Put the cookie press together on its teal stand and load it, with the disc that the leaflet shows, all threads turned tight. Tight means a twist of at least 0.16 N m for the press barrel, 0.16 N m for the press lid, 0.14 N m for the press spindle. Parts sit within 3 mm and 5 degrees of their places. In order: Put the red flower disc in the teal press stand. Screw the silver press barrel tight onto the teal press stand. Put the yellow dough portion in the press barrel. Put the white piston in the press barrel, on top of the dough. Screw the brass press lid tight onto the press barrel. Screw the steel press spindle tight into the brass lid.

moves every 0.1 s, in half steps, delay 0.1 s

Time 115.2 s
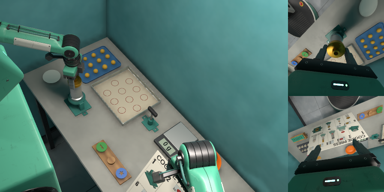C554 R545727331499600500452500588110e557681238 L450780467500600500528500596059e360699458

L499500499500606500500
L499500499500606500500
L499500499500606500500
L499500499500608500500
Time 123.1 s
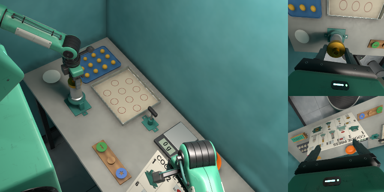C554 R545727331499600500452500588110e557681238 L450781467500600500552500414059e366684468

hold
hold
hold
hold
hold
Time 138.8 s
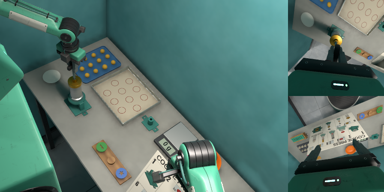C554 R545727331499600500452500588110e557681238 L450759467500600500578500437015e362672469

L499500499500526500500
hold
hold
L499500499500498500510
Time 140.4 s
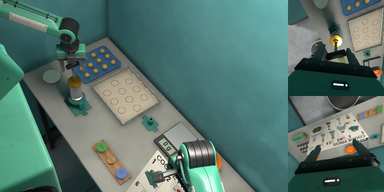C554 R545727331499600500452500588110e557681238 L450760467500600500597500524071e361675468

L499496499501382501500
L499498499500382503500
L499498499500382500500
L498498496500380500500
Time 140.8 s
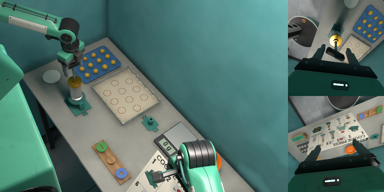C554 R545727331499600500452500588110e557681238 L450760467500600500545500589071e360680466

L497498497500382500500e492546479
L499498499500382500500
L499498499500380500500
L500498497500380500500
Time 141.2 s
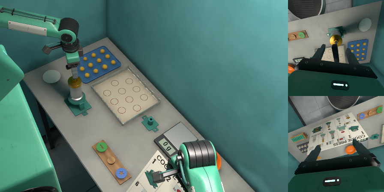C554 R545727331499600500452500588110e557681238 L450760467500600500460500592071e358688462

L497498497500382503500
L497498497500382503500
L499498499500380500500e506572456
L500500497501382499500
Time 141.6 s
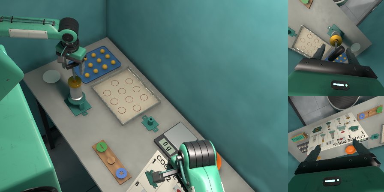C554 R545727331499600500452500588110e557681238 L450760467500600500404500528071e357700455

L498500496500382500500
L500498497501382501500
L499498499501382501500e519548468
L499498499500380500500e518538473
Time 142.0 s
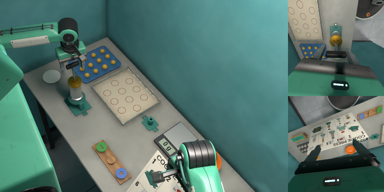C554 R545727331499600500452500588110e557681238 L450760467500600500416500446071e359715445

L499498499500380500500
L500498497500390500460
L498498496500428500460
L499498499501472501460
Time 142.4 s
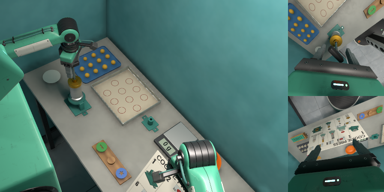C554 R545727331499600500452500588110e557681238 L450760467500600500477500403070e364726436

L499498499501496501462
hold
hold
L499500499500544500500e485468530
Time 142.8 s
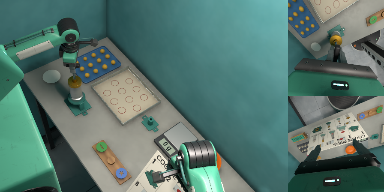C554 R545727331499600500452500588110e557681238 L450760467500600500498500400015e365728434

L499500499500588500500
L497500500500608500500
L499500499500608500500
L499500499500608500500
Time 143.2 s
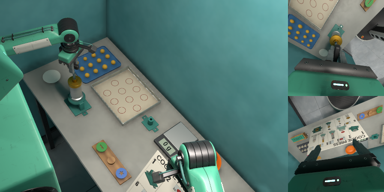C554 R545727331499600500452500588110e557681238 L450760467500600500450500413015e361719442

L497500500500610500500
L497500500500608500500
L499500501500608500500
L500500500500608500500
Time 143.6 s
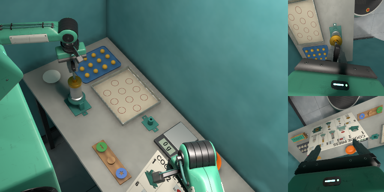C554 R545727331499600500452500588110e557681238 L450760466501600499403500475015e357706451

L500500500501608499500
L500500500501608499500
L500500500501608499500
L500500500501608499500
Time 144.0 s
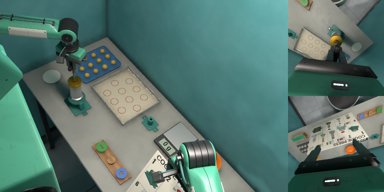C554 R545727331499600500452500588110e557681238 L450760466500600499410501543015e357693459

L500500500501608499500
L500500500501608499500
L500500500501608499500
L501500499501608499500
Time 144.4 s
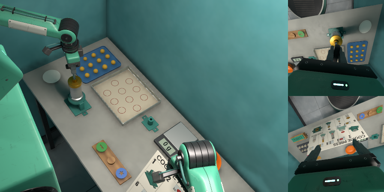C554 R545727331499600500452500588110e557681238 L450760467500600499467501594015e359683464

L501500499501606499500
L501500499500608497500
L501500499500608497500
L501500499501610499500
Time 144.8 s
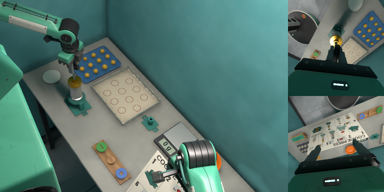C554 R545727331499600500452500588110e557681238 L450760467500600500552500586015e361677467

L500500497500610500500
L500500497499608499500
L500500497499608499500
L500500497500608500500
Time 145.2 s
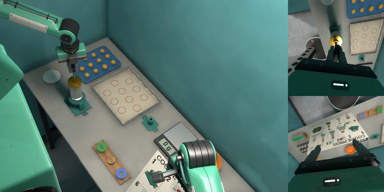C554 R545727331499600500452500588110e557681238 L450761467500600500597500523015e362674469

L500500497500608500500
L500500497499608499500
L500500497499608499500
L500500497499608499500
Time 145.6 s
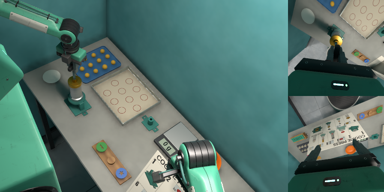C554 R545727331499600500452500588110e557681238 L450761467500600500589500455015e363673469

L500500497499602499500
L499498499499564499500
L499498499500524500500
hold
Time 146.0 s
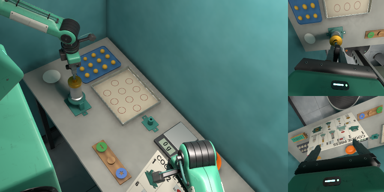C554 R545727331499600500452500588110e557681238 L450761467500600500534500406015e363671470

hold
L499498499500500500510
hold
hold
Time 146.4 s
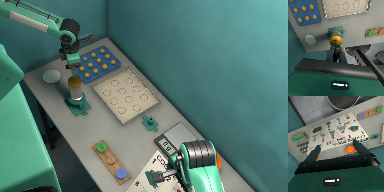C554 R545727331499600500452500588110e557681238 L450761467500600500532500405025e363671470

hold
L498498496501492499540
L498498496501452499540
L497498497500408500526e497516494
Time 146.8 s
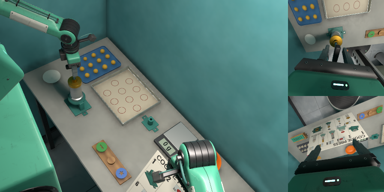C554 R545727331499600500452500588110e557681238 L450761467500600500537500407056e363671470

L499498499500384500500
L499498499500380500500
L499498499500382500500
L498498496500382500500
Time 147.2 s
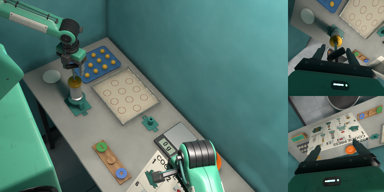C554 R545727331499600500452500588110e557681238 L450761467501600500594500465071e362673469

L498498496500382500500
L500498497500380500500
L499498499499380501500
L499498499499380501500e496530490
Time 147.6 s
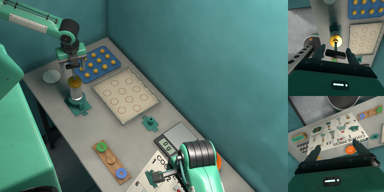C554 R545727331499600500452500588110e557681238 L450761467501600500588499548071e362675468

L497498497500380500500
L497498497501382501500
L499496499501382501500
L500498497500380500500e493542482
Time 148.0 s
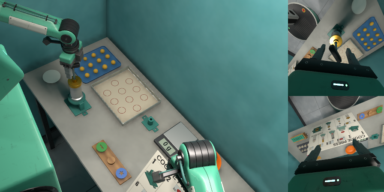C554 R545727331499600500452500588110e557681238 L450761467500600500519500598071e360679466

L497500497500382500500
L497500497500382500500
L499498499500382500500
L500498497500382500500
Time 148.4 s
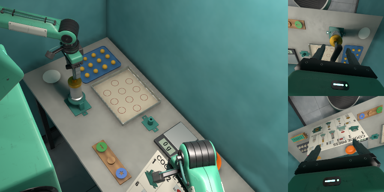C554 R545727331499600500452500588110e557681238 L450761467500600500438500578071e358687462

L497498497500380500500
L498498496500380500500
L499498499499382501500
L499498499499382501500e509574456
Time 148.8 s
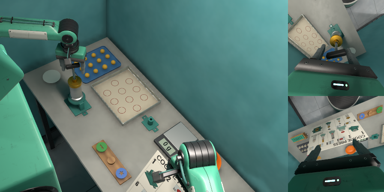C554 R545727331499600500452500588110e557681238 L450761467501600500401501513071e357698456

L500498497500382500500
L498498496501382501500
L499498499501382501500
L499498499501390501460
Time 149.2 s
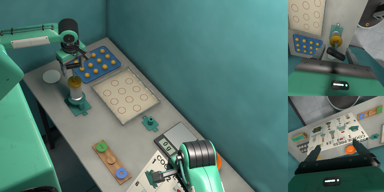C554 R545727331499600500452500588110e557681238 L450761467500600499426500433071e359713446

L500500497500430500460
L500498497500472500460
L499498499501496501460
L499498499501502501469
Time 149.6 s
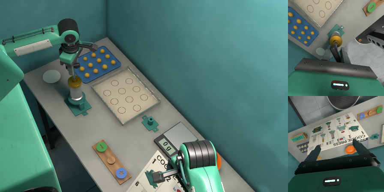C554 R546727331499600500452500588110e557681238 L450761467500600499471499404031e362723438

L499498499501502499500
hold
hold
hold
L499498499500544500500
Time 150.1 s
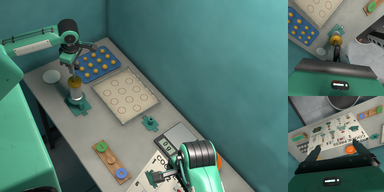C554 R545727331499600500452500588110e557681238 L450761467500600500470500404015e362723438

L499498499500590500500e483442550
L499500499500610500500
L499500499500610500500
L499500499500610500500
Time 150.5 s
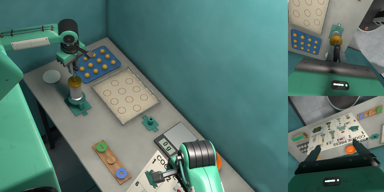C554 R545727331499600500452500588110e557681238 L450761467501600500427500432015e359713446

L499500499500610500500
L499498499500610500500
L500498500501612499500
L500498500501610499500
